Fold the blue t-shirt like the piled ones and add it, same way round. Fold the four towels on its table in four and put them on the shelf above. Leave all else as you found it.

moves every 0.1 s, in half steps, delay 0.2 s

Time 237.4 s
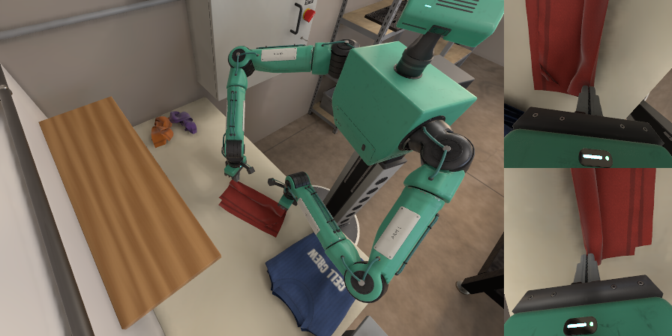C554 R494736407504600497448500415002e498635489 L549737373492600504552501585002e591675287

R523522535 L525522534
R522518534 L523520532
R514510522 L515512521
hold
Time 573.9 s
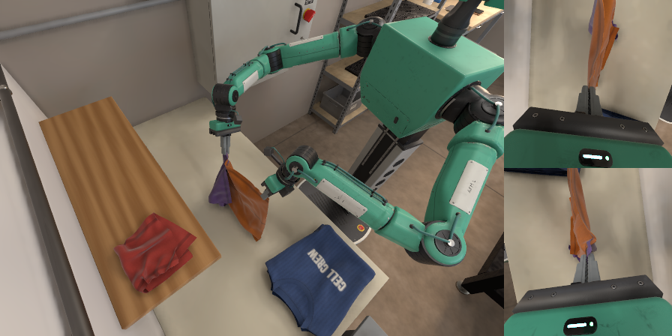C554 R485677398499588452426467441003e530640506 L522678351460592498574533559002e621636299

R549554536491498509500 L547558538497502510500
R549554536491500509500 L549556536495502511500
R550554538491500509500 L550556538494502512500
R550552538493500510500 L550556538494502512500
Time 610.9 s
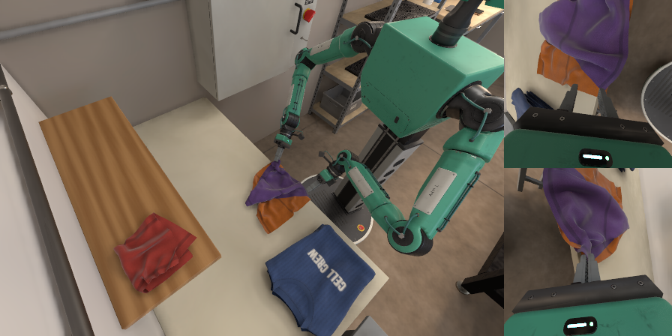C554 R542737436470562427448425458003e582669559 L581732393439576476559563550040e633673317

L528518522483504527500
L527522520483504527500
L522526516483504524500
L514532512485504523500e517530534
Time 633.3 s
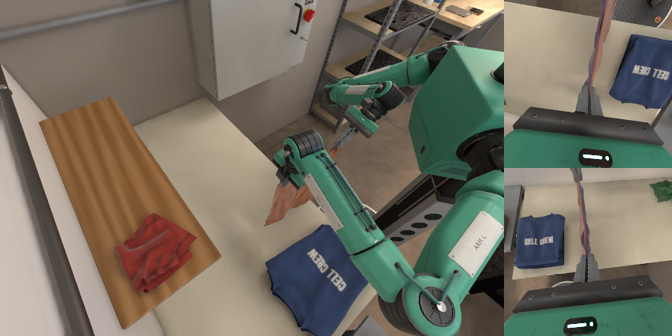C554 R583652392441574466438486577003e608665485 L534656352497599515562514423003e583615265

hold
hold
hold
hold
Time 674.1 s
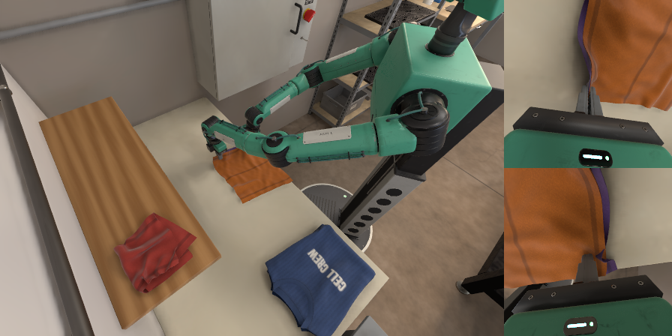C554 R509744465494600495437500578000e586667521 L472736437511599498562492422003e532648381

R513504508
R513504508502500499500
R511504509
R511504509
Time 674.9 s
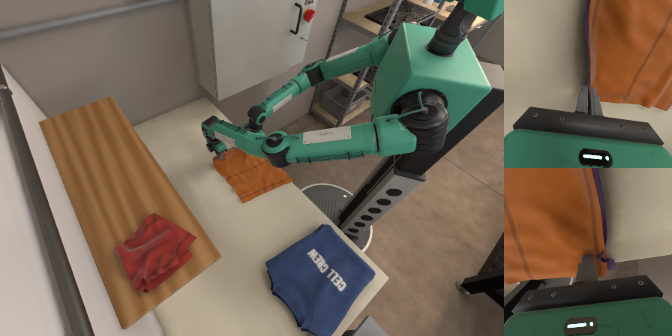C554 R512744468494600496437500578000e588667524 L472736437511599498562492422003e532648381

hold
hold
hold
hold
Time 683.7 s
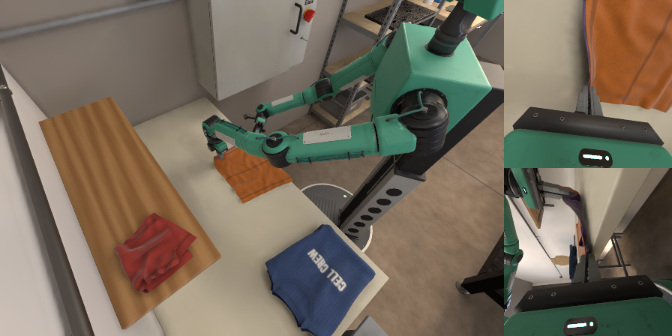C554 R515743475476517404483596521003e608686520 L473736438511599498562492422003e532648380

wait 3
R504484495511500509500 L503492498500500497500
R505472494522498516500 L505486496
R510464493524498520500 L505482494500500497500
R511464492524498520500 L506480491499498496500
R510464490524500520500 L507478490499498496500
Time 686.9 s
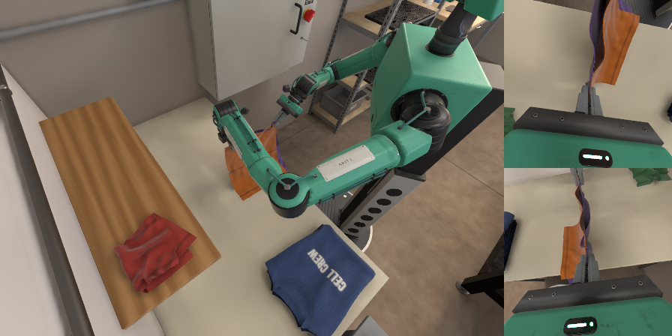C554 R535686449443570458437496578003e618677544 L490687413508599511563504422003e533631326

R533438464505500504500 L533438464504500502500
R531438465 L532438462505500504500
R532438462504500502500 L530436463
R532440462505500504500 L531438465504500502500
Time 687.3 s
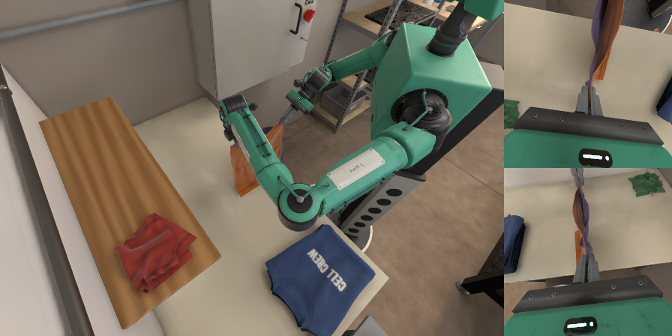C554 R543671440441570460438491578003e607676536 L498673404505599515563508423003e539624312

R533440464 L533440464504500502500
R533440464502500503500 L533440464504500502500
R530444466504500502500 L531442468504500502500
R520464480504500502500 L520464480
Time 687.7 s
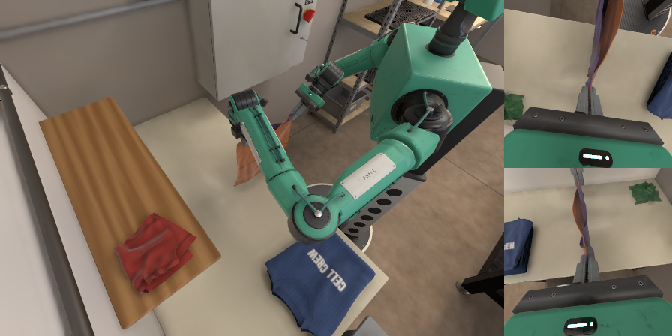C554 R549658432439570462438488577003e595673525 L504660396503598518563512423003e544619303

R508486494 L508486494
R502498503
hold
hold
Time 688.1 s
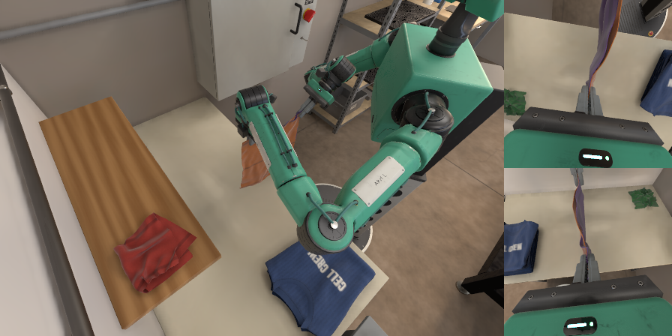C554 R552652428439570464438486577003e590671520 L507654392503598520563514423003e546617300

L504498499
L506498498
R504500502
hold
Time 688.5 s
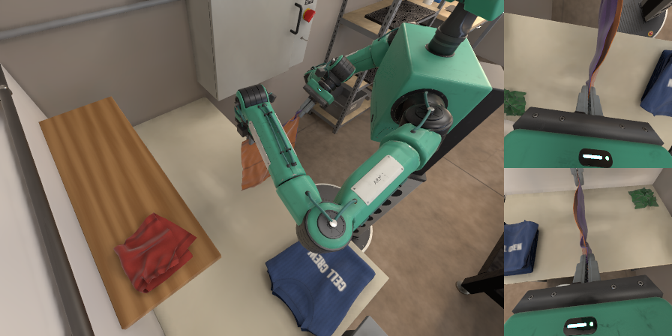C554 R552652428439570464438486577003e590671520 L507654392503598520563514423003e547617300

hold
hold
hold
hold
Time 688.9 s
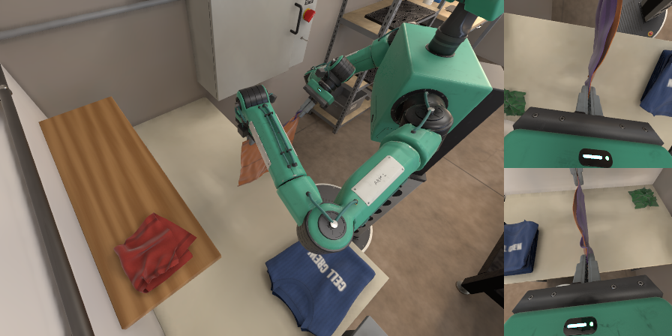C554 R552652428439570464438486577003e590672521 L507654392503598520563514423003e547617300

hold
hold
hold
hold
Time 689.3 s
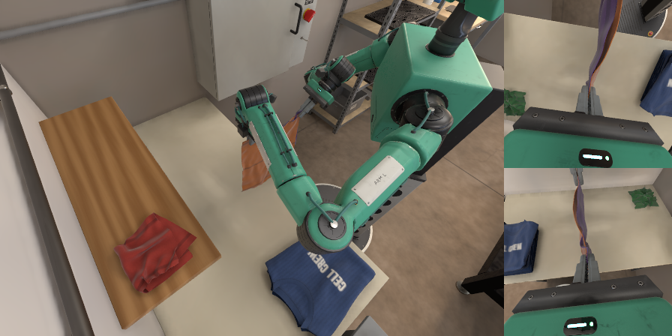C554 R552652428439570464438486577003e590672521 L507654392503598520563514423003e547617300

hold
hold
hold
hold
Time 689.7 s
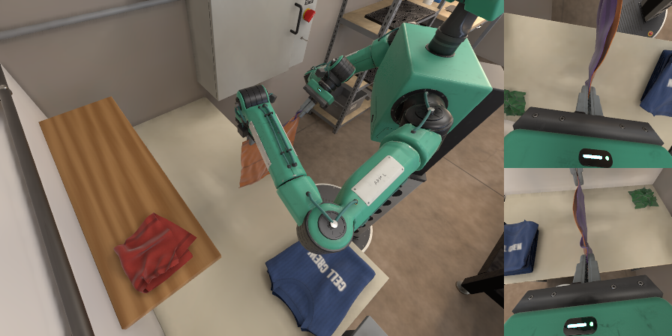C554 R552652428439570464438486577003e590672521 L507654392503598520563514423003e547617300

hold
hold
hold
hold
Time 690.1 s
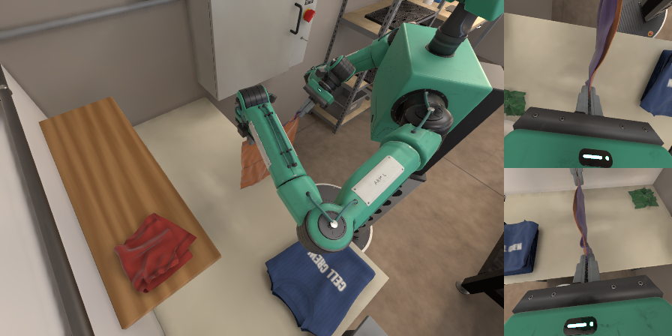C554 R552652428439570464438486577003e590672521 L507654392503598520563514423003e547617300

hold
hold
hold
hold
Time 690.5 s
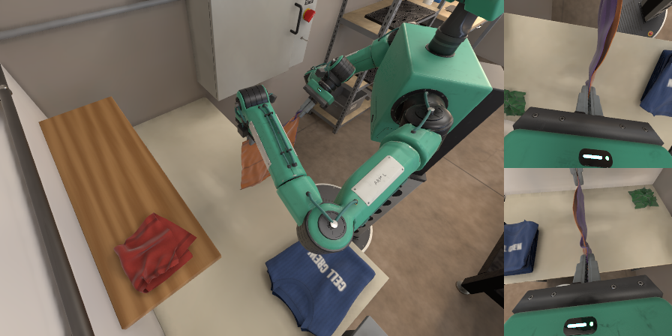C554 R552652428439570464438486577003e590672521 L507654392503598520563514423003e547617300

hold
hold
hold
hold
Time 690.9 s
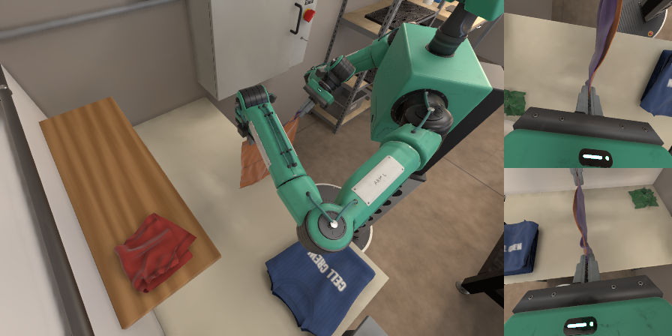C554 R552652428439570464438486577003e590672521 L507654392503598520563514423003e547617300

hold
hold
hold
hold
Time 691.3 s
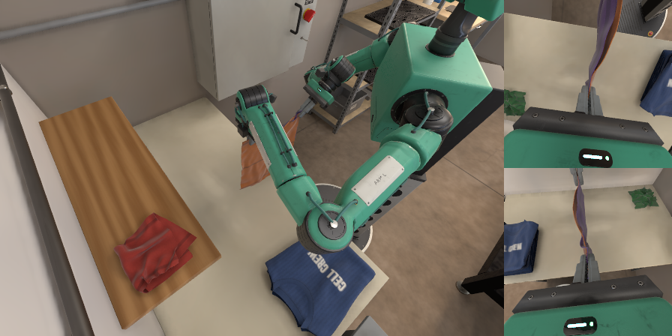C554 R552652428439570464438486577003e590672521 L507654392503598520563514423003e547617300

hold
R497520507 L497514507
R494540512 L493532510
R490548517498498501500 L489540515500500503500
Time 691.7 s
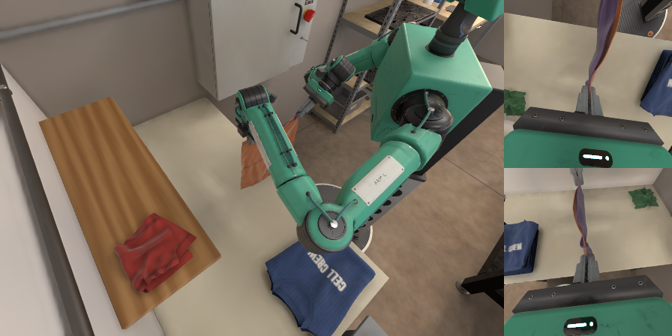C554 R552652428439570463438486577003e592672522 L507654392503598520563514423003e546618300

R488546518 L486538518
R486542522 L484536522e485508521
R483538524500500500500 L482536526e483512524
R478534531 L478528531
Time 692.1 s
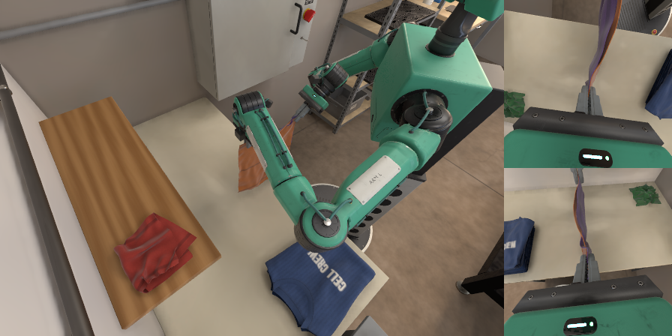C554 R549663432439570463437486577003e600676529 L504663395502598519562514423003e544621303

R476528535 L477526534
R475524538 L475522538
R475520538 L474520539
R474520536 L474518539
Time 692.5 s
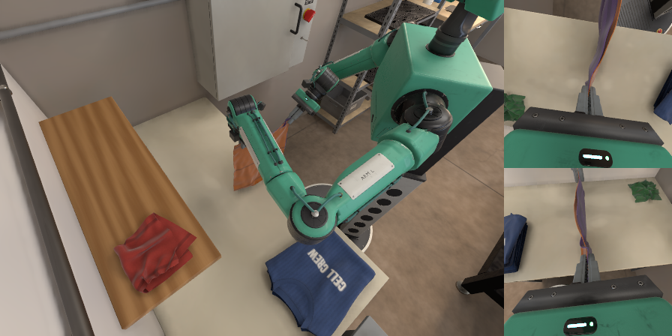C554 R544670438439570463437486577003e607675536 L499670402502598519562514423003e540624310

R474520536 L473518537
R474522536 L474522536
R474522536501500502500 L474522536501500502500
R474524536 L475524538502500503500
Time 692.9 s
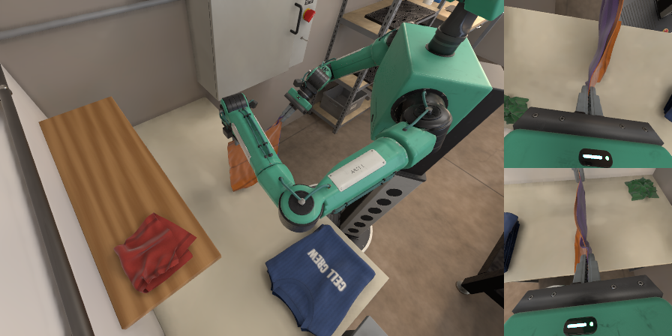C554 R537675446439570463437486577003e611674542 L492674410502598519562514423003e536627319

R474524536502500503500 L475524538502500503500
R474524536 L474524536502500503500
R476524535504500502500 L474524536
R476526535 L474524536502500503500
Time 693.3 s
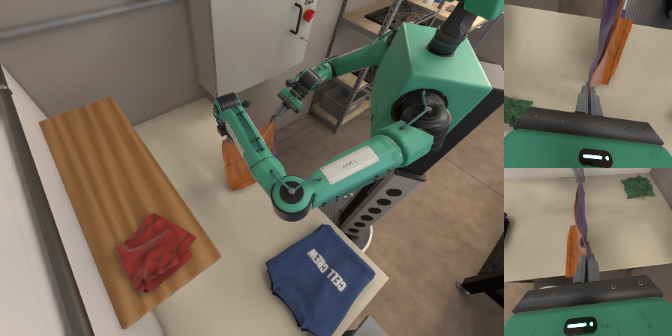C554 R531680453438570463437485576003e615672547 L486680417501598520562515423003e532630327

R476528535502500503500e508488519 L476524535504500502500
R476528535502500503500 L475526533505500504500e488508538
R475528533505500504500 L476528535
R476528532 L476526532504500505500
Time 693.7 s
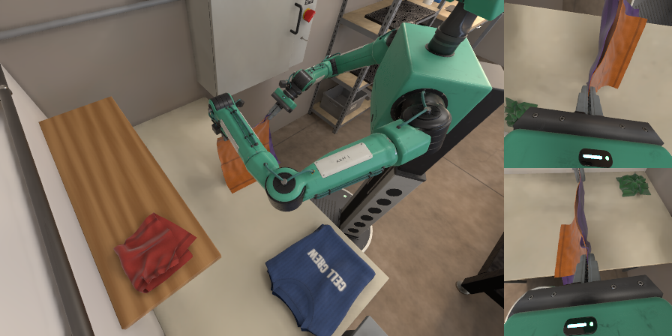C554 R525687461437569465438483576003e617670551 L480686425500597522562518423003e530633335

R478528531504500505500 L476528532504500505500
R476530532504500505500 L475528533505500504500
R476530532505500504500 L477530534505500504500
R477530534505502504500 L477530534506500505500
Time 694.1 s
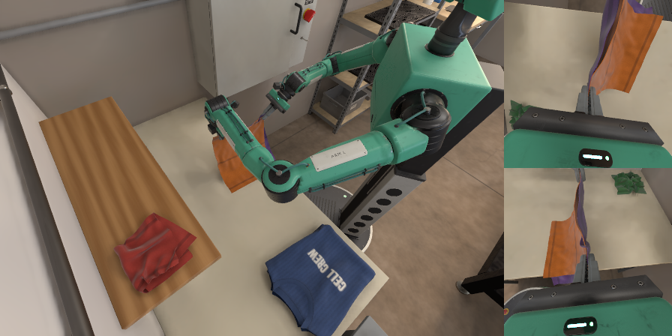C554 R520692467436569466438479576003e619669552 L475692431498597524561521424003e529635341

R476530532506502505500 L476530532506500505500
R476530532507500507500 L475528533507500507500
R475530533509500506500 L475528533509500509500
R475530533509500506500 L475528533509500509500
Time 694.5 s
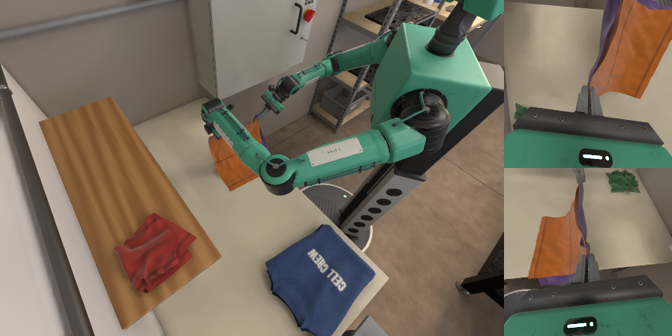C554 R515699474434568469439475575003e620669553 L469699438495596528561525425003e528638349

R476528532509500509500 L475528533509500509500
R476528532509500509500 L475528533509498509500
R478526531507500507500 L478526531507498507500
R487514519505500504500 L488516518506500505500
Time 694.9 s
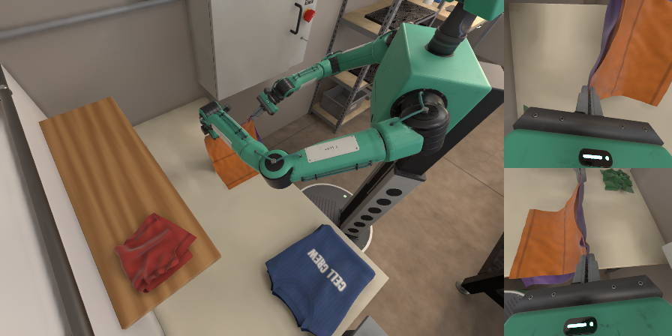C554 R509706481431567473440467573003e621669553 L463705446490594534559533426003e529642356

hold
L500496497
L500496497500500500500
R502498499 L502496499
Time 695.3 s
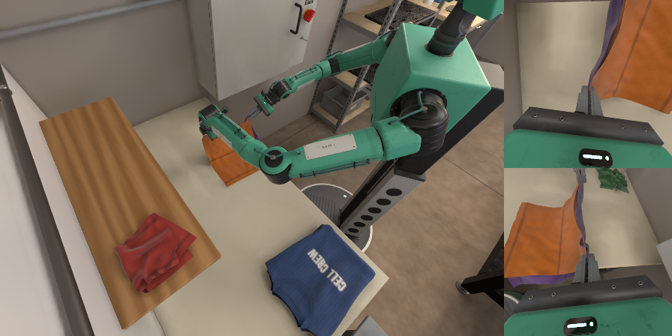C554 R505710486429566475441463572003e621670553 L460710450487592538558538428003e529645361

hold
hold
R500498497
L500496500
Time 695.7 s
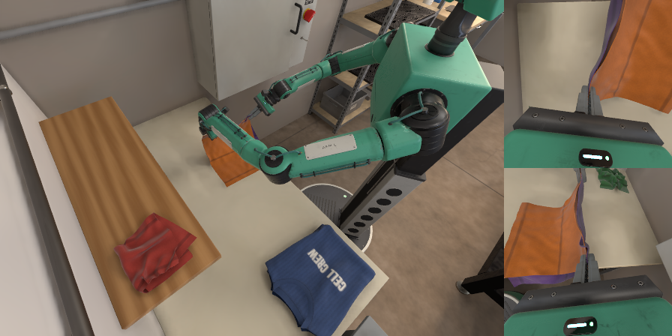C554 R505710486429566475441463572003e621670553 L460709450487592538558538428003e529644361

hold
R500498500
hold
hold
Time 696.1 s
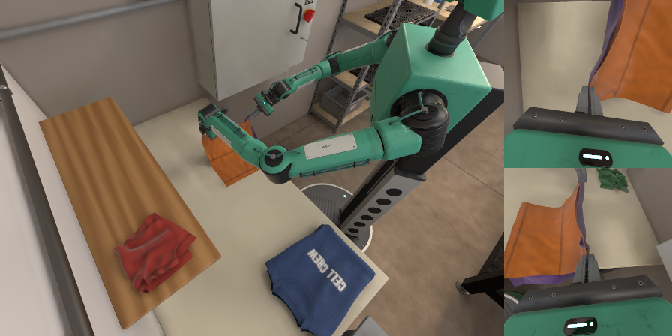C554 R505710486429566475441463572003e621670553 L459709450487592538558538428003e529644362

hold
R515492484 L516496481
R528488467 L529494465
R534488458501502502500 L533494457
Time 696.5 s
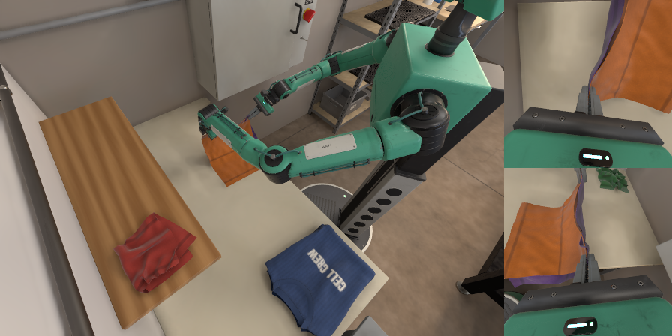C554 R506709485429566475441463572003e621670553 L460709449487592537558538428003e529644359

R534492458 L532496459e506498451
R534500461504500502500 L531500461503500500500
R530504463506500505500 L532504462507500503500
R529506462507500507500 L532508462508500504500
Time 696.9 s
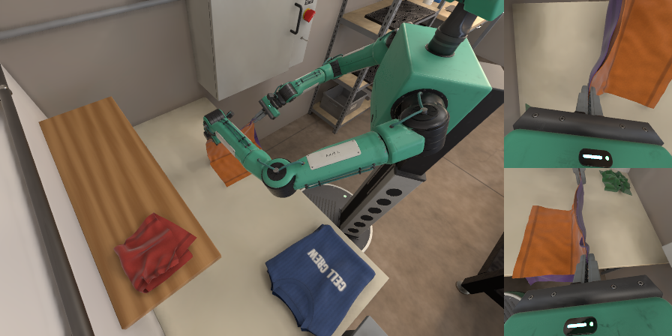C554 R513708476428565477442462572003e623674550 L467708440486591538558539428003e531645347

R531508461507500507500 L530510463507500507500
R532514462509500506500 L529514465509500509500
R530516466509500509500 L528516467510500507500
R528518467509500509500 L527518468510500507500
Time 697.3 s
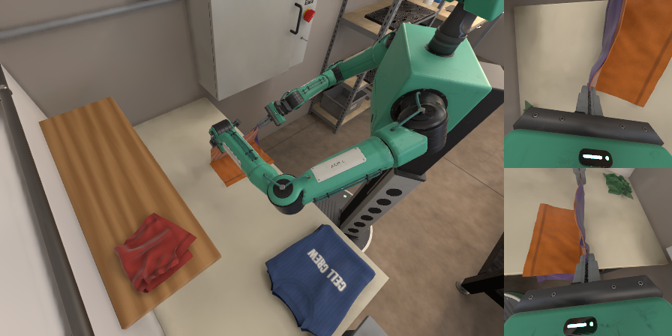C554 R519711468425563480444455569003e626680545 L473711433482588543556545431003e536648334

R528522467510500507500 L525520470509500506500
R527524468510500507500e512522472 L525524472510500507500
R525526470509502509500e515522472 L523528474510500507500
R525530472509502509500 L523532474509500509500
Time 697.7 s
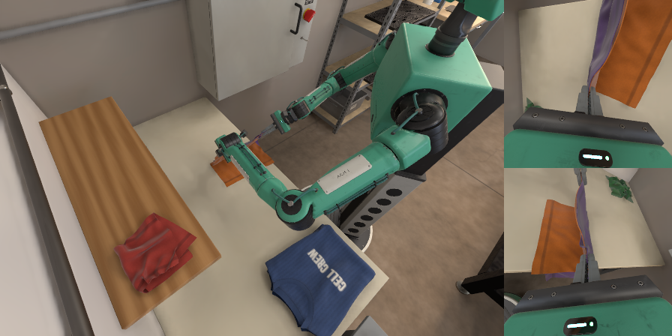C554 R525715461421560485447447566003e630686539 L478716426478584550554553434003e543651324

R524532475510500507500 L521532475509500509500
R523534474510500507500 L522532476510500507500
R523536474510500507500 L521534478510500507500
R521536478509500509500 L518536477509500509500
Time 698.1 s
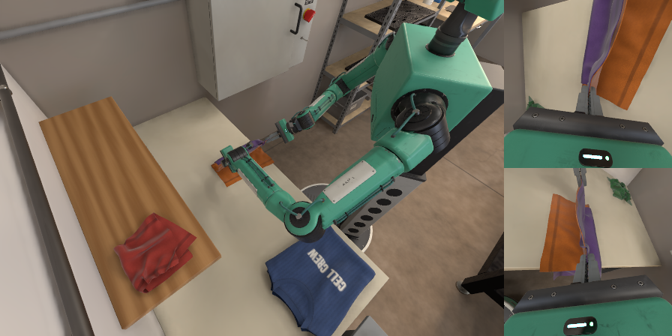C554 R529723455418556489450439562003e635691532 L483723421473579555550561438003e549654317

R519536479509500509500 L518538480509500509500
R519540482509500509500 L517538483509500509500
R515536484507500507500 L515536484507500507500
R511522492505500504500 L510522490505500504500
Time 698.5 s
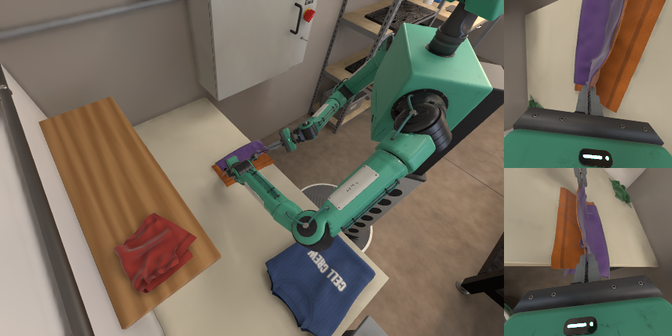C554 R533731450415552493454432558003e640695526 L486731416469573560546567443003e554657313

R505506496
hold
hold
hold
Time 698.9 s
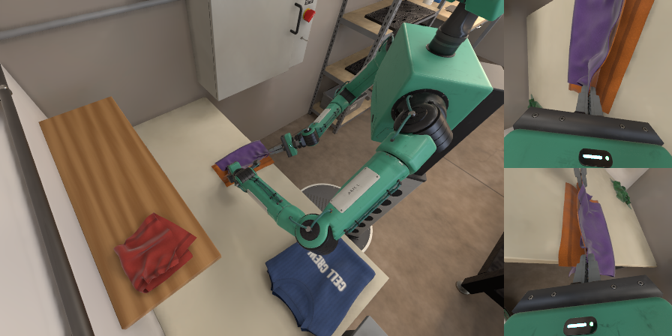C554 R534734449414551494455430556003e641696523 L487735415467571562545569444003e556658312

hold
R502498503 L502498503
hold
R502498503
L503498500
hold
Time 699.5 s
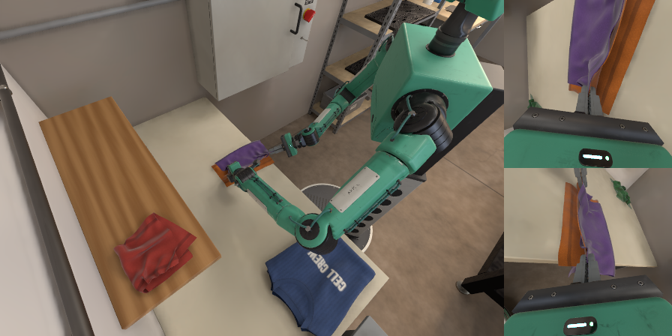C554 R534734449414551494455431556003e641696524 L487735415468571562545569444003e556659312

hold
R502506499501500502500 L506504498501500502500
R503512498502500503500 L508510494504500502500
R506514495505500504500 L510514490505500504500
R506512495505500504500 L509512489504500505500
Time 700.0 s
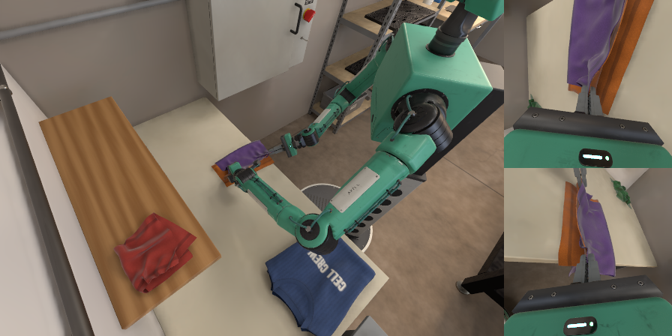C554 R534736449414550494456430555003e641696523 L488736415467570563545570445003e557659312

R505512496 L510512490504500505500
R505512496502500503500e495500496 L509512491
R503508498e494500499 L506508495504500502500
Re497500500
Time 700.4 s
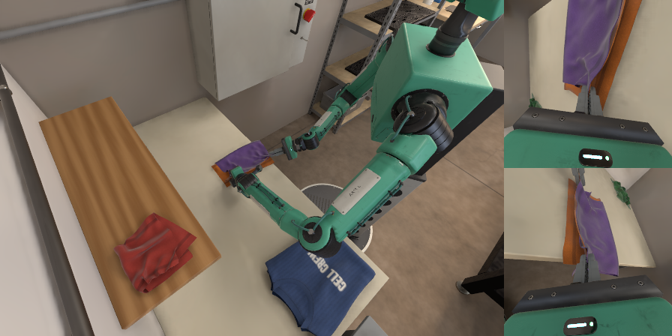C554 R535739448413548496457427553003e642697521 L490739412465568565543573447003e559660310

L503498500500500500500
L501496502
hold
hold
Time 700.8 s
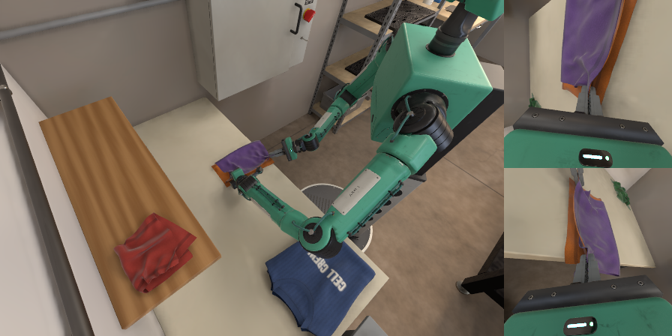C554 R535739448412548496457427553003e642697521 L490740412465567565543573447003e559660310

hold
R503496500501500502510 L504496502500500500510
R503494500501500502511 L504494502500500500512
L504494502
R502496503 L503494500
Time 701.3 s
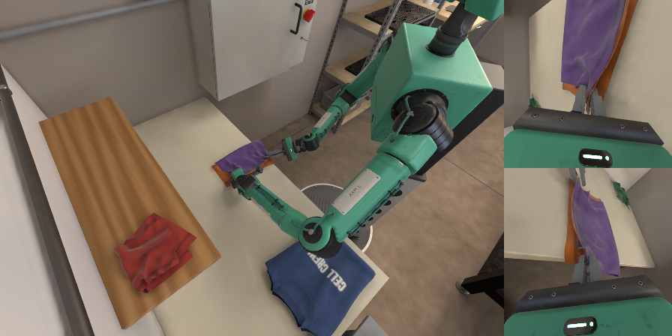C554 R535739448412548496458426553014e642697521 L490739412465567565543573447015e559660310

R502496503
L501496502498500501500
hold
hold
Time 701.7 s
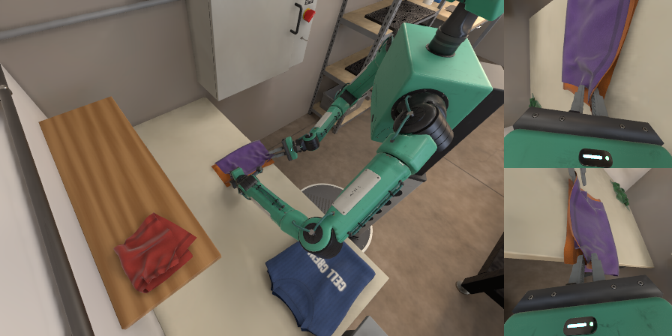C554 R535738448412548496458426553014e642697521 L490739412465567565543573447015e559660310

hold
R513498501 L509496491
R524498500500498497503 L514496482
R530496501 L519494479
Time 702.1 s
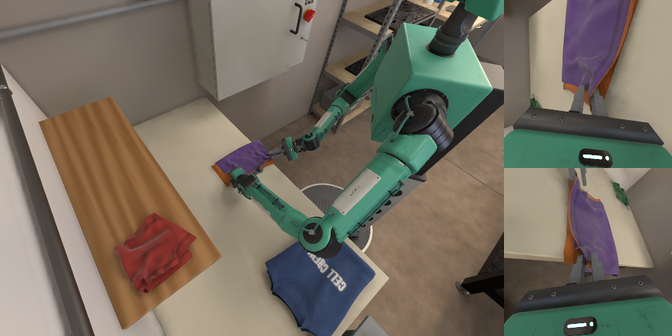C554 R536738448412548496458426553014e643697521 L490739412465568565543573447015e559659309

R530494501 L519492482501500502503
R528494502 L518492480
R527494500 L518492480500500500503
R527494500 L516488481
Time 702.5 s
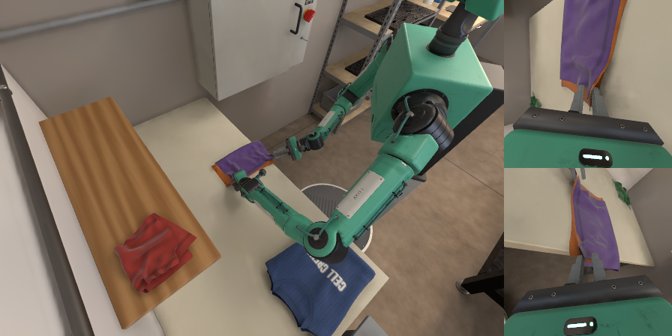C554 R542737448413549495456427552017e646697523 L494738407465567565542574447018e562658305

R527490500500502500503 L514486482
R526486501 L515484484
R526486501 L515482484500502500503
R526486501 L515480487
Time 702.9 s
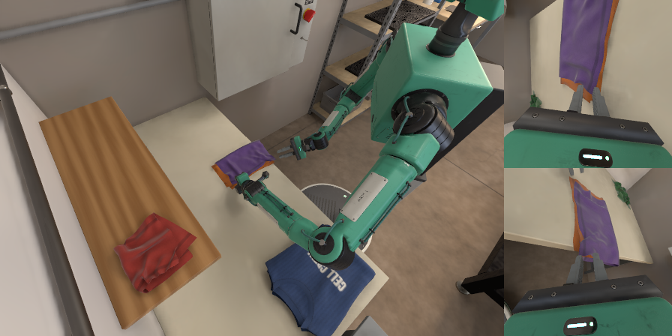C554 R547736448413549496456427553020e650697524 L496735402465567565543573447019e564655300

R524486500 L512482486500500500500
R514490499 L510488493
R506496501498500501503
hold
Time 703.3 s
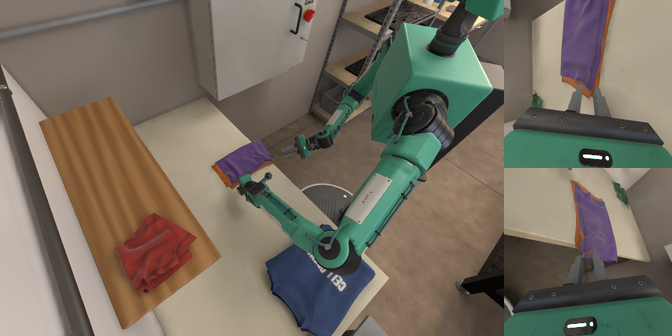C554 R552733448413549496456427553020e653697525 L499732400465567565543573447022e565652297

hold
hold
hold
B500497504
B501490516
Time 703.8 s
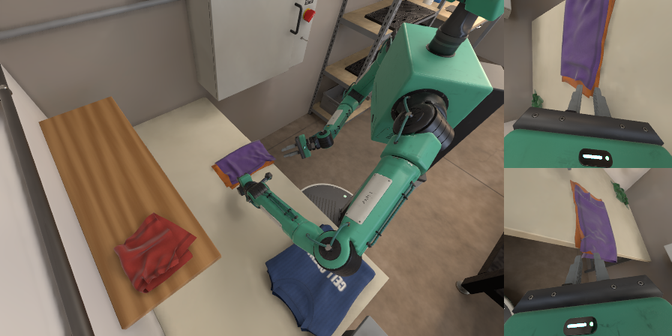C554 R551733448413549496457427553023e654697525 L498732400465567565543573447022e565652297

B501480532
L504496505 B502471548
B503463559
B504458567
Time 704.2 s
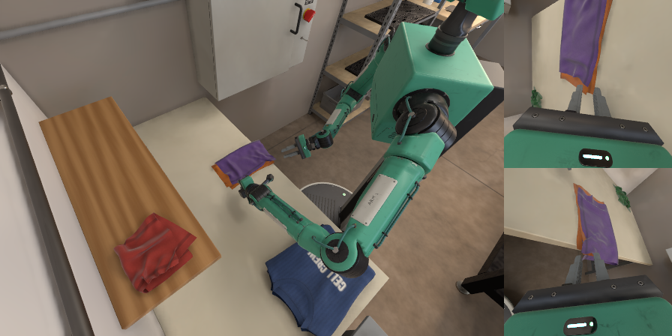C554 R551734446413549490453427550023e646697532 L501733395461567563546573450022e578652297

R501500502 B504458568
B504460565
B504464558
B503472545
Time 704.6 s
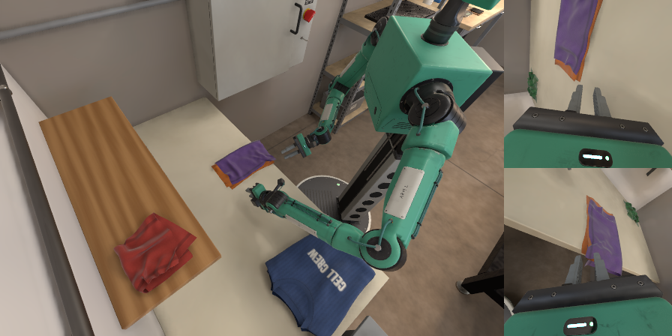C554 R551734443417549473445427540023e627697546 L512732383450567554555573460022e607652302

B502482530
B500492513
hold
hold
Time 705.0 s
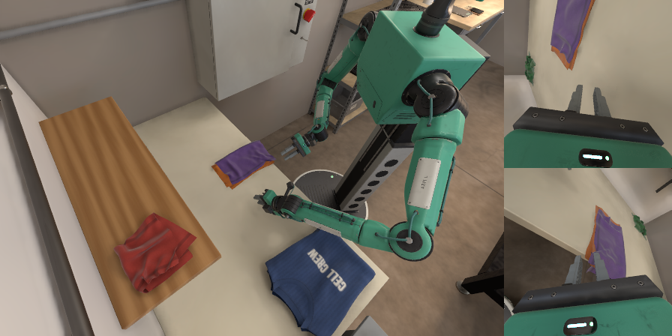C554 R551734441420549464440427534023e617697550 L519732377444567548559573466022e619652306

hold
hold
hold
R506498518502492503504 L499490523500490493497
